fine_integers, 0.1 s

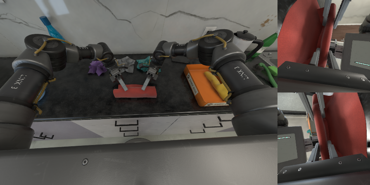R 451 -50 64, -78 49 -38, 43 -1 -90, 26. L 452 56 64, -79 -50 -37, -43 0 90, 26. Base. Head -3 56. Camera 121 -4 517, 56 -3 -83, -5 -100 0
45090,-4975,6426,-16255,-11526,5104,2605,45237,5552,6394,16155,-11512,-5096,2610,0,0,0,-536,9789

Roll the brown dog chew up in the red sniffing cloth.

46301,-4942,5630,-16303,-11727,4856,2255,46448,5586,5505,16329,-11701,-4943,2229,-3,0,-1,-539,9789
